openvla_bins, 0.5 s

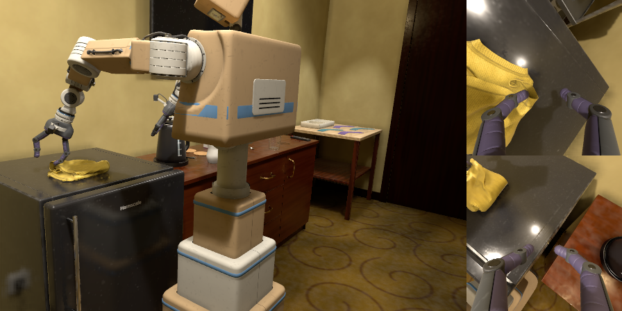R -329 -99 1528, -58 80 18, 1 -22 98, 33, tips 0 -25 146, 0 24 146. L -653 8 1270, -45 88 15, -88 -42 -20, 50, tips 0 34 146, 0 -33 146. Base. Camera 1232, 5 -97 -22

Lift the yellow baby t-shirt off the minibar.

128 128 128 128 128 128 65 128 128 128 128 128 128 138 105 126 116 159 135 101 128 128 128 128 128 128 128 128 128
